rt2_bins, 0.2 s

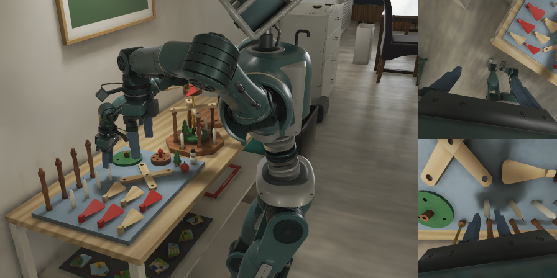R 615 -183 853, 14 -1 -99, 4 100 0, 31. L 329 256 1158, 0 0 -100, 0 -100 0, 110. Base. Camera 31 1183 1613, 13 -90 -42, -99 -13 -3

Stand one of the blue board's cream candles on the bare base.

0 128 129 115 128 128 128 182 128 128 128 128 128 128 0 128 128 128
